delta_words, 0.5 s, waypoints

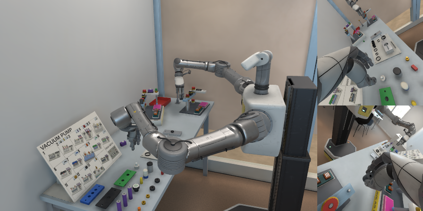R 140 639 1816, -2 100 0, -5 0 -100, 18, tips 16 34 134, 26 67 135, 7 68 135, -11 46 60. L -156 651 1128, 0 100 0, -20 0 -98, 37, tips 14 -24 134, 26 -77 135, 7 -78 135, -11 -43 71. Base. Camera 1583, -2 36 93, 100 5 0

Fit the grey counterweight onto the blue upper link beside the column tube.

R right 37 up 5 away 51 ccw 3 close 15t500518494i498488496m500492497r500499501 L right 0 tipaway 1t500500500i500499500m500500500r500500500 B500500500
